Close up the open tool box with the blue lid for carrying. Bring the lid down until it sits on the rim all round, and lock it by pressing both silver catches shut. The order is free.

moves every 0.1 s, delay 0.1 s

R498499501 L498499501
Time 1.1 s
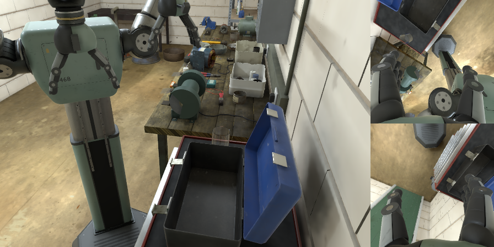C533 R436570407499600500593500538126t500425645i523574647m500574647r477574647e360497418 L492559461500600500407500463126t500576645i523426647m500426647r477426647e493498538

R501501500500498499500t500503500i500496500m500496500r500496500
R505503499500494498500t500507500i500493500m500493500r500493500e502499502
R510505498500489497500t500510500i500491500m500491500r500491500
R515506498501485496500t500510500i500490500m500490500r500490500
R518508498501483496500t500509499i500490499m500490499r500490499
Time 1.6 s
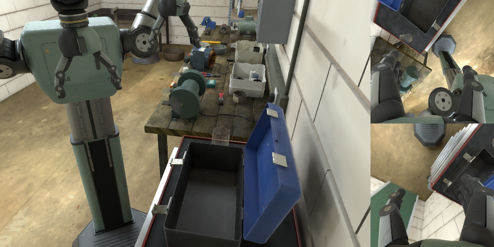C533 R440571406502600501587497549114t500433646i523565647m500565647r477565647e361497419 L492559461500600500407500463126t500576645i523426647m500426647r477426647e493498537

R519508497500482495500t500507499i500489499m500489499r500489499
R519507498500482494500t500506500i500490500m500490500r500490500
R519507499500483494500t500506500i500490500m500490500r500490500
R519506499499482494500t500507500i500489500m500489500r500489500
R519506499499483494500t500509500i500488500m500488500r500488500
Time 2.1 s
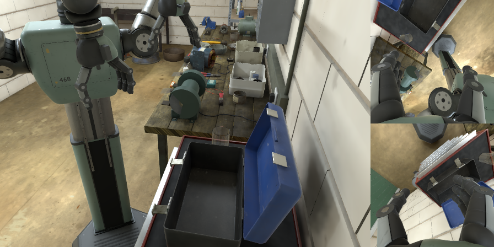C533 R452576405511599504566490575088t500443645i523549647m500549647r477549647e365501415 L492559461500600500407500463126t500576645i523426647m500426647r477426647e493498537

R519505500499483493500t500510500i500488500m500488500r500488500
R519505500499483493500t500510500i500488500m500488500r500488500
R519505500499483493500t500510500i500488500m500488500r500488500
R519505500499483492500t500510500i500495500m500495500r500495500
R519504501498483492500t500509500i500495500m500495500r500495500e505505496
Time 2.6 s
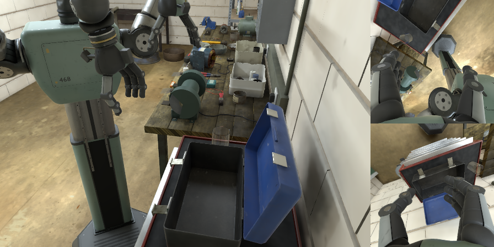C533 R464579404521597508536485592058t500455645i523531647m500531647r477531647e369504412 L492559461500600500407500463126t500576645i523426647m500426647r477426647e493498538

R519503501498484492500t500510500
R518503501498484492500t500511500
R518503501497484491500t500505499i500497500m500497500r500497500
R519502501497484491500t500513496i500492498m500492498r500492498
R519502501497484491500t500502500i500501500m500501500r500501500
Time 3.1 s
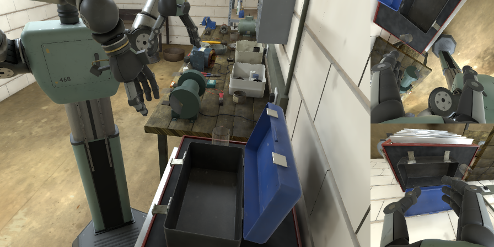C533 R477582405534593513500486599039t500469644i523526646m500526646r477526646e373508408 L492559461500600500407500463126t500576645i523426647m500426647r477426647e493498538

R519502501496485490500t500501500i500502500m500502500r500502500
R519502501496485490500t500498501i500504501m500504501r500504501
R518501501496485490500
R518501501496485489500
R519501501495486489500
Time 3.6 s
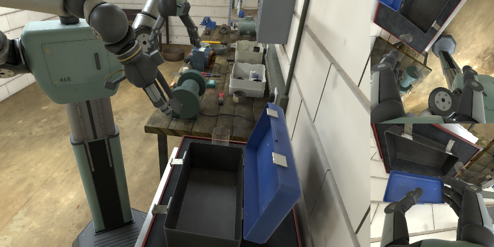C533 R487583405545588517473495596040t500470645i523528647m500528647r477528647e375512405 L492559461500600500407500463126t500576645i523426647m500426647r477426647e493498538

R518501501495487489500
R518501501494487489500
R519501500494487488500e507508496
R519501501494487488500
R518501500493488488500
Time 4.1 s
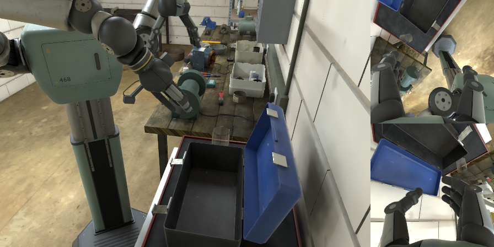C533 R499584405557579522450513585040t500470645i523528647m500528647r477528647e378516403 L492559461500600500407500463126t500576645i523426647m500426647r477426647e493498538

R518501500493489487500
R518501499493489486500
R518502499492490487500
R518503499491491487500
R519503499491491486500
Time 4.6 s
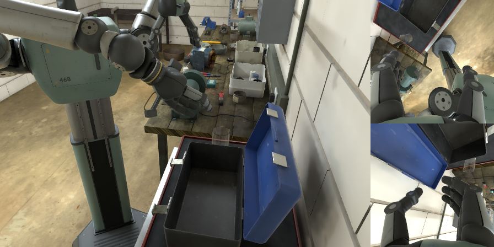C533 R510585405570567525439537570040t500470645i523528647m500528647r477528647e382522399 L492559461500600500407500463126t500576645i523426647m500426647r477426647e493498538

R519503499491492486500
R519504498490493486500
R519506498489494486500
R519507498489494486500
R520506498489495486500
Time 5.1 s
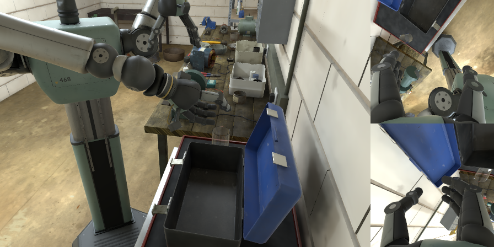C533 R522587403582552525444564552040t500470645i523528647m500528647r477528647e387530397 L492559461500600500407500463126t500576645i523426647m500426647r477426647e493498538

R521508497488497486500
R521510498487498486500e519518502
R522511498487498487500e519524501
R523512498487499487500e517533498
R522513498487501488500e517537497
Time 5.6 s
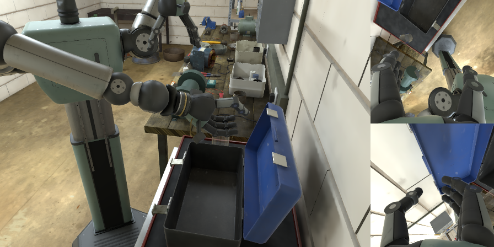C533 R535593401591535520460586531040t500470645i523528647m500528647r477528647e396540397 L492559461500600500407500463126t500576645i523426647m500426647r477426647e493498538

R521513499488502489500e516535500
R517511499490502492500e514530502
R512509501493502494500
R506504500496502496500
R501501501498501498500
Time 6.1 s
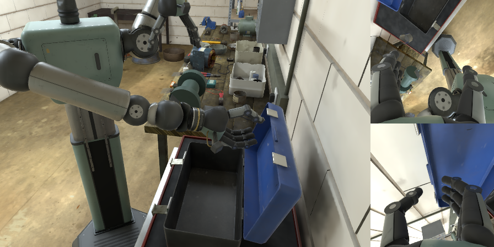C533 R546599400597523512475596515040t500470645i523528647m500528647r477528647e403556397 L492559461500600500407500463126t500576645i523426647m500426647r477426647e493498538

hold
hold
hold
hold
hold
R497498502
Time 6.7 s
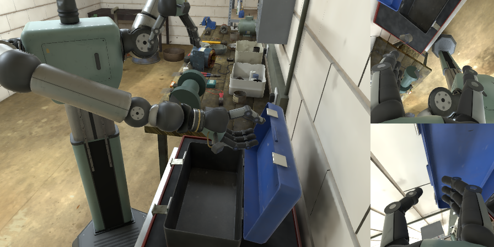C533 R546599400597522511476596514040t500470645i523528647m500528647r477528647e403557397 L492559461500600500407500463126t500576645i523426647m500426647r477426647e493498538

hold
hold
hold
hold
R509502500499503494500t500501500i500498500m500498500r500498500
R519505499499505488500t500504500i500495500m500495500r500495500e515536509
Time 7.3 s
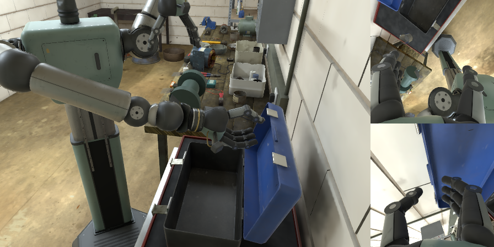C533 R546599401597522511476596514040t500470645i523528647m500528647r477528647e403557397 L492559461500600500407500463126t500576645i523426647m500426647r477426647e493498538

R521506499499506489500i500495500m500495500r500495500e517541511
R519505498499507492500t500504500i500495500m500495500r500495500e516533514 Le500499498
R516505499500506496500t500504500i500495500m500495500r500495500e514524516
R512505499500505500500t500504500i500495500m500495500r500495500e512519514
R509503499500505502500t500504500i500495500m500495500r500495500e509514512
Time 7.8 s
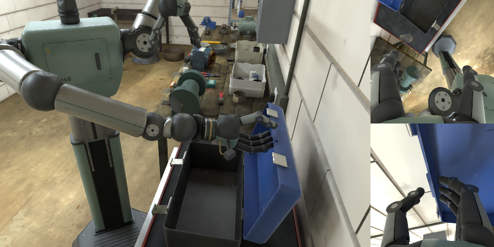C533 R557602399600507501493599514029t500475645i523522647m500522647r477522647e411573403 L492560461500600500407500463126t500576645i523426647m500426647r477426647e493498538

R506503499500504502500t500504500i500495500m500495500r500495500e508509511
R503502500500503502500t500504500i500495500m500495500r500495500e505508507
R500502501499503501500t500504500i500495500m500495500r500495500e503505504
R498500501498502501500t500504501i500495500m500495500r500495500e502502502
R498499501498501501500t500499500i500495500m500495500r500495500e501503502
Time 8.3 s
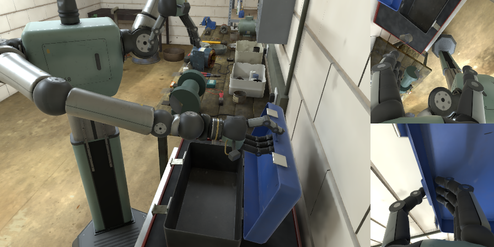C533 R561604398599510493491599514017t500480645i523514647m500514647r477514647e414578407 L492559461500600500407500463126t500576645i523426647m500426647r477426647e493498538

R498500501498501501500i500495500m500495500r500495500
R498500501498501500500i500495500m500495500r500495500
R498499501498501500500i500495500m500495500r500495500
R497499501497500501500t500502499i500499499m500499499r500499499
R492496502497500502500t500506499i500499499m500499499r500499499
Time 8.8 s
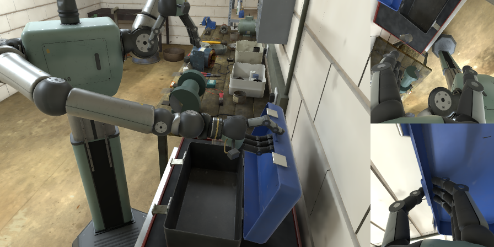C533 R561604398599511491490599511011t500479645i523507647m500507647r477508647e414578407 L492559461500600500407500463126t500576645i523426647m500426647r477426647e493498538

R486494503498499504500t500509497i500498498m500498498r500498498
R477493505498498505500r500497499
R470493506498498505500t500508497i500498499m500497499r500496498
R464495507498498506500
R461498508498497506500t500507498
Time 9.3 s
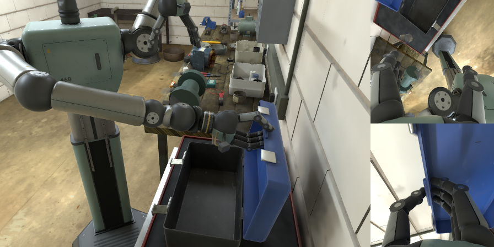C533 R553602400598518492482598506007t500482644i523505645m500506645r477506646e407570398 L492559461500600500407500463126t500576645i523426647m500426647r477426647e493498538

R460500508498497506500
R460501508497498505500r500498500
R464502507496498504500i500499500m500498499
R470502507496498504500i500498500m500497499r500497499
R474503506496498503500i500496499r500496498
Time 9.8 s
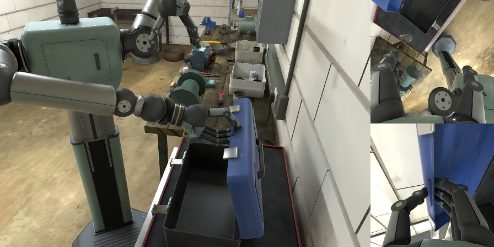C533 R532603404596527495472596500002t500485643i523505645m500505646r477506646e391561388 L492559461500600500407500463126t500576645i523426647m500426647r477426647e493498538

R477504505496499502500m500495498
R485502504
Rt500503500
hold
Ri500494497
